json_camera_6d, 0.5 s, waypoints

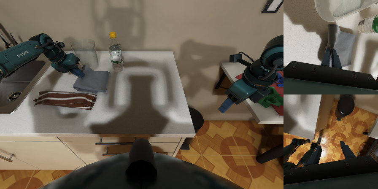R 302 35 459, -1 60 80, 87 -38 30, 61. L -312 -100 686, 33 45 83, 94 -14 -30, 8. Base. Head 0 48. Camera 1408, 0 -67 -74
{"right": {"position": [0.302, 0.035, 0.459], "rotation": [-0.486, -0.701, 0.522, 0.874, -0.384, 0.298], "gripper": 0.061}, "left": {"position": [-0.312, -0.100, 0.686], "rotation": [0.019, -0.880, 0.474, 0.945, -0.140, -0.296], "gripper": 0.008}, "base": [0.000, 0.000, 0.000], "head": [-0.002, 0.837]}

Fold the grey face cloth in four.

{"right": {"position": [0.302, 0.035, 0.459], "rotation": [-0.491, -0.703, 0.514, 0.871, -0.391, 0.297], "gripper": 0.061}, "left": {"position": [-0.347, -0.088, 0.702], "rotation": [0.017, -0.889, 0.458, 0.928, -0.156, -0.338], "gripper": 0.006}, "base": [0.000, 0.000, 0.000], "head": [-0.003, 0.837]}
